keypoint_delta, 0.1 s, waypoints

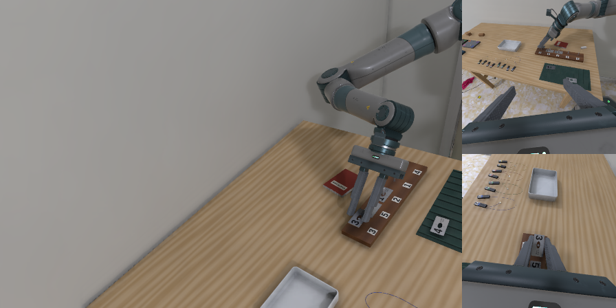R 208 688 635, -44 78 -45, -71 0 70, 30. L 614 514 436, -69 66 28, 34 -4 94, 128. Camera 1550, -10 57 82, 98 18 0

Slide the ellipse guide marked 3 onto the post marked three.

R500526500497500503503500497 L500500500499501501499501500
